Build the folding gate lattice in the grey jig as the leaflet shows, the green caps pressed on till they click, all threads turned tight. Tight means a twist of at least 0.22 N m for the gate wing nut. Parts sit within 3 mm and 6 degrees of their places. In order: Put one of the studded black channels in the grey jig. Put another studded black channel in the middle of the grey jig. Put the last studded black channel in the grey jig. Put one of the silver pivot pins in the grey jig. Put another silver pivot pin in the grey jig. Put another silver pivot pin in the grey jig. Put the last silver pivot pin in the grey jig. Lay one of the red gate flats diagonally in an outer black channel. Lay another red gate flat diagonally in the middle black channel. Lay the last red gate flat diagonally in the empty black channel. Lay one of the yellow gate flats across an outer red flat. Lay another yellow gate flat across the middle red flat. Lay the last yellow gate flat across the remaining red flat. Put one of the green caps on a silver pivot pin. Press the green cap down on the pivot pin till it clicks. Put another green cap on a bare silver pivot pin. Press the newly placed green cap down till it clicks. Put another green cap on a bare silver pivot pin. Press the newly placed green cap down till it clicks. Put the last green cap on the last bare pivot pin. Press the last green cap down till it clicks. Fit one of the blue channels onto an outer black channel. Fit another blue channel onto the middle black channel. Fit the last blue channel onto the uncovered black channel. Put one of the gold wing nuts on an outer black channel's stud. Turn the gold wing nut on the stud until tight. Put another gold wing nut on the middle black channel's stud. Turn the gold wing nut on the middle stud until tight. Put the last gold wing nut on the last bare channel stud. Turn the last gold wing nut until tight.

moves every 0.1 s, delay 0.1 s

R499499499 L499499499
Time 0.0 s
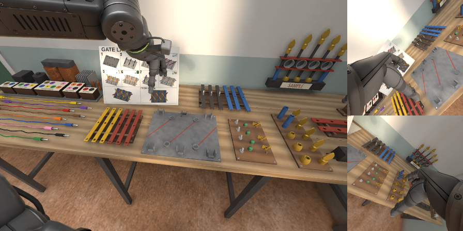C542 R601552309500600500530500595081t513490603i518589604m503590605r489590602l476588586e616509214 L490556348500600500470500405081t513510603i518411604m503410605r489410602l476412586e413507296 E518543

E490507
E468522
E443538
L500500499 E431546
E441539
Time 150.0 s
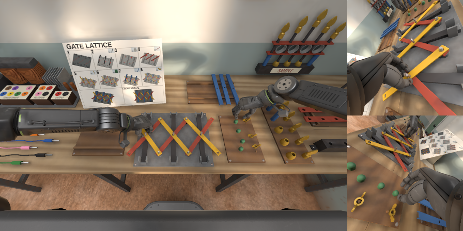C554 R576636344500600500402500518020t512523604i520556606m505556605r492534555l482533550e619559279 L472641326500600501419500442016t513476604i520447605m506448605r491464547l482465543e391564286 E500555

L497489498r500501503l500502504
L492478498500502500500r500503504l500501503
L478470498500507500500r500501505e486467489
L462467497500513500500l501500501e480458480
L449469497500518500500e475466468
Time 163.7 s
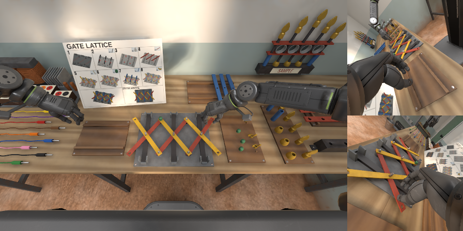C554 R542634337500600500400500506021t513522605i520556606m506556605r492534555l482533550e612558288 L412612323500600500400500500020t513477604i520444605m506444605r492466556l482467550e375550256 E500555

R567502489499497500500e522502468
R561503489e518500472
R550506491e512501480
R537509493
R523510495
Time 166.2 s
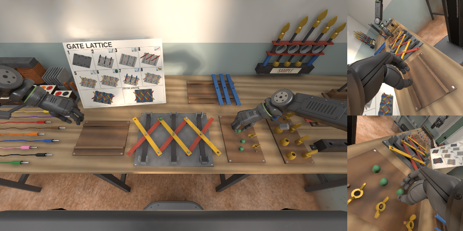C554 R575643332500600500400500500021t513522605i520556606m506556605r492534555l482533550e621562275 L412612324500600500400500500020t513477604i520444605m506444605r492466556l482467550e375550256 E500555

hold
hold
R500502499t500503500i500496500m500498501
R500503499t500506500i500494500m500496501
R500503499i500494500m500496500
Rt500505500i500493500m500494500
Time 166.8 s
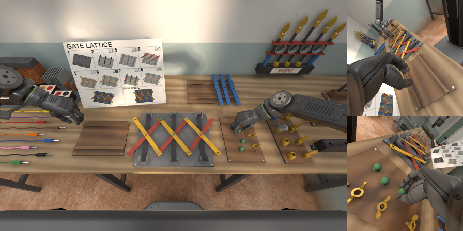C554 R575644332500600500400500500019t513523605i520555606m506555605r492534555l482533550e620562276 L412612324500600500400500500020t513477604i520444605m506444605r492466556l482467550e375550256 E500555

Rt500500499m500494500
Rt500504499i499497499m500498499
Rt501510497i499497498m499498498r500500499l500500499
R500498499t502516495i499496497m499497497r500500497l501500498
R497488498t502514496
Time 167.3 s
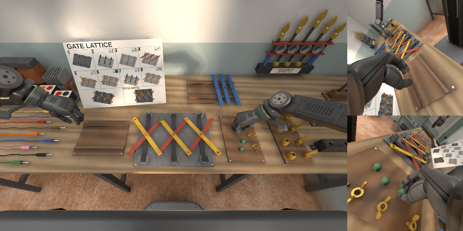C554 R575645332500600500400500500012t512525605i520549606m506550606r492534555l482533550e620563276 L412612324500600500400500500020t513477604i520444605m506444605r492466556l482467550e375550256 E500555

R491476496t501510497m500495498l501500498
R475472492t500507498i499495499m500495498r500500498l500500498e503485499
R457475486r500500498l500500498
R442483482r500500498l500500498
R434490479t501508498m500496499r500500498l500500498
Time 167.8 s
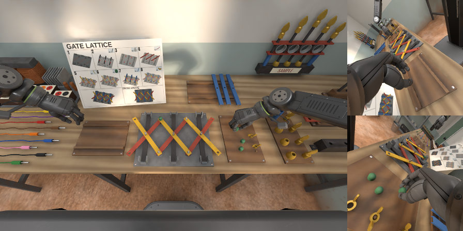C554 R571639331500600501400500500010t513528604i521550605m505551605r492534552l483533547e621559275 L412612324500600500400500500020t513477604i520444605m506444605r492466556l482467550e375550256 E500555

R431494479t501509497m500495498r500500498
R430496477t501511497i498494498l500501498e481494529
R430496478t502512497m500494498r499501498e476495533
R430496477e472493536
R430496477l500501499e466493539
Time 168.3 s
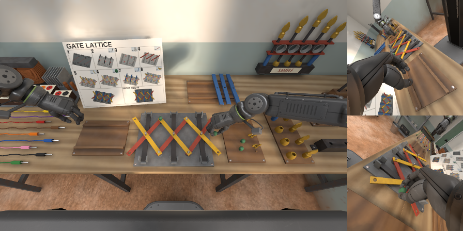C554 R543635323501600500400501500010t512528604i520550606m505551605r492534548l482534544e616556283 L412612324500600500400500500020t513477604i520444605m506444605r492466556l482467550e375550256 E500555

R430497477t501512496r500501499
R430497477
R430497477
R431497477
R432497477
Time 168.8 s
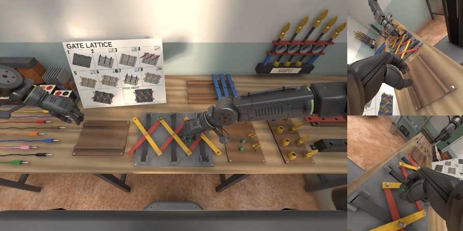C554 R516634315501600501400501500010t513528604i520550606m505551606r492535547l482535543e601554299 L412612324500600500400500500020t513477604i520444605m506444605r492466556l482467550e375550256 E500555

R438498479
R445500482500501501500
R458504486
R471508490
R484508494
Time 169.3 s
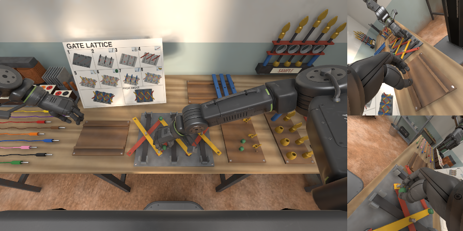C554 R492634308500600500400500500010t513528604i520550606m505551606r492535547l482535543e583560308 L412612323500600500400500500020t513477604i520444605m506444605r492466556l482467550e375550256 E500555

hold
hold
R500500499
hold
hold
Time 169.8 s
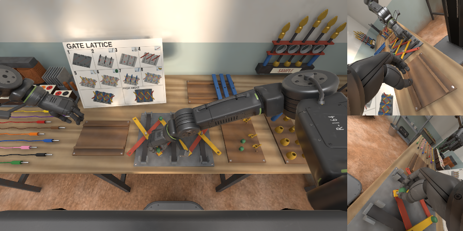C554 R488636306500600500400500500010t513528604i520550606m505551606r492535547l482535543e580564309 L412612323500600500400500500020t513477604i520444605m506444605r492466556l482467550e375550256 E500555

hold
hold
hold
R502499499
Re498496501
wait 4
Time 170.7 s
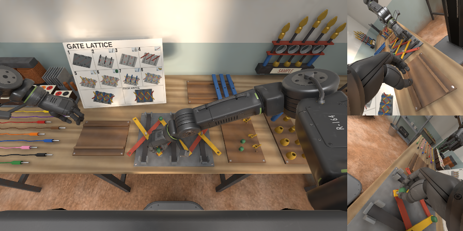C554 R488636306500600500400500500010t513528604i520550606m505551606r492535547l482535543e580563309 L412613323500600500400500500020t513477604i520444605m506444605r492466556l482467550e375550256 E500555

R501502498
R501505498
R501508498
R501509499
R501507499
hold
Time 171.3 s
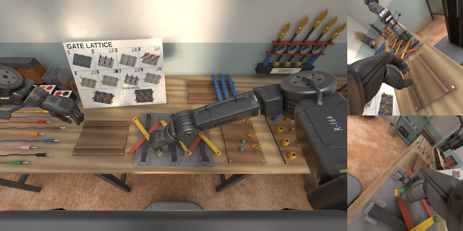C554 R488638306500600500400500500010t513528604i520550606m505551606r492535547l482535543e579565309 L412613323500600500400500500020t513477604i520444605m506444605r492466556l482467550e375550256 E500555

hold
hold
hold
R500501499t500506498i500497499m500497498
R500503499t500499500i500499500m500499500
Ri500501500m500501500
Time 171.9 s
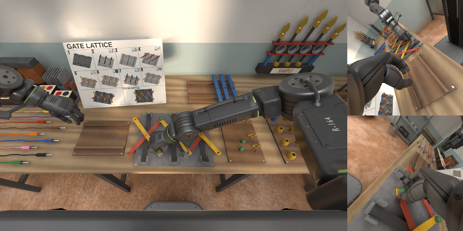C554 R488640306500600500400500500010t512528604i520550606m505551605r492535547l482535543e579565309 L412613323500600500400500500020t513477604i520444605m506444605r492466556l482467550e375550256 E500555

R501501499t500499500i500502500m500502500
R501495499t500499500i500503500m500503500
R499488499t500498500i500503500m500503500
R495485499t500496500i500505500m500504500r500500502l500500502
R491486498m500502500r500499503l500499503
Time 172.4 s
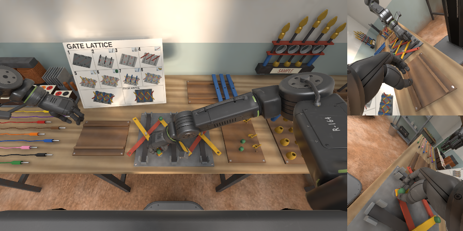C554 R487638306500600500400500500016t512525605i520553606m505554606r492535547l482535543e579565309 L412613323500600500400500500020t513477604i520444605m506444605r492466556l482467550e375550256 E500555

R488491498t500498500i500502500r500498507l500498505
R489497499r500499505
R492503499l500500503
R495508499r500500502l501500501
R498510499r500500502l501500501
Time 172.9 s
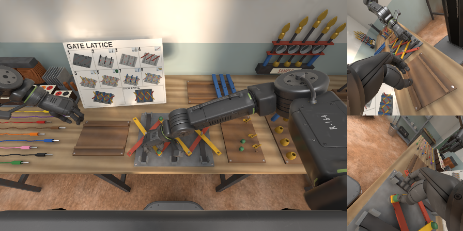C554 R483636306500600500400500500022t512521605i520556606m505556606r492534553l482533548e576564310 L412613324500600500400500500020t513477604i520444605m506444605r492466556l482467550e375550256 E500555

R499513499t501502500l500500501
R500514500l500500501
R500514500t502505500l500500501
Rt502507500
R501514500t502508499
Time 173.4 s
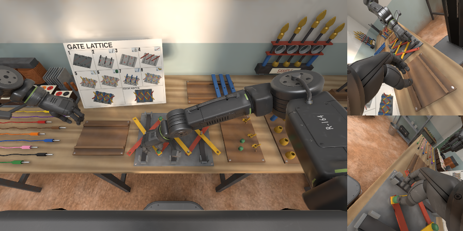C554 R482637307501600501400501500026t511518605i520556606m505556606r492534555l482533550e574565312 L412613324500600500400500500020t513477604i520444605m506444605r492466556l482467550e375550258 E500555

Rt503509499
Rt503510499
Rt503511499
Rt504512499
R501513500
R501506500t504513499
R503499500t504514499
R511493501t504514498
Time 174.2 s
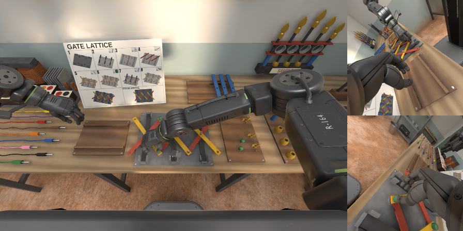C554 R483637307502600501400502500024t512520605i520556606m505556606r492534555l482533550e573565312 L412613324500600500400500500020t513477604i520444605m506444605r492466556l482467550e375550258 E500555

R522489502
R539489504500501502500e537483490
R556492506500502501500t499496501e548479484
R567496507500503501500t498492502e555480477
R571499509500504500500t497491502e556481472
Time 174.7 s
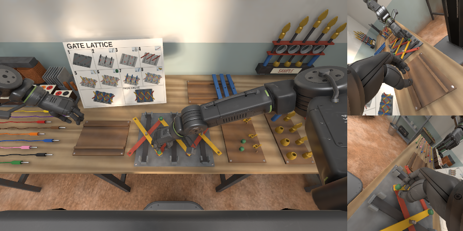C554 R495634308500600501400500502013t515530604i520556606m505556606r492534555l482533550e584560308 L412612323500600500400500500020t513477604i520444605m506444605r492466556l482467550e375550256 E500555

R572500509500505500500e554480468
R572501509499505500500t499497500e553483463
R572500509499505500500e553492456
R573501509500505500500
R574501509500505499500
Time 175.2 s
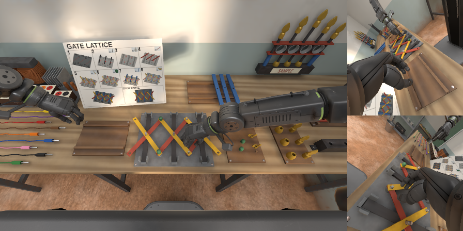C554 R523634312500600500400500508021t513523605i520556606m505556606r492534555l482533550e606554295 L412612323500600500400500500020t513477604i520444605m506444605r492466556l482467550e375550256 E500555

R574501509500505499500
R573501509500505499500
R573501509500505500500
R572501509500504500500
R571501509500504500500
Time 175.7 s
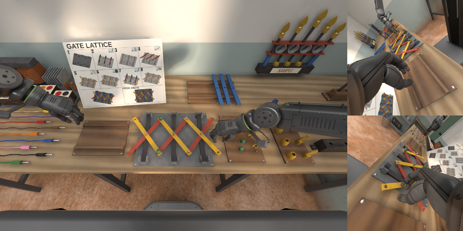C554 R551634316500600500401500515021t513522605i520556606m505556606r492534555l482533550e622554274 L412612324500600500400500500020t513477604i520444605m506444605r492466556l482467550e375550256 E500555

R565502508
R557503507
R544507505
R531510504e501501497
R518509502e500498501
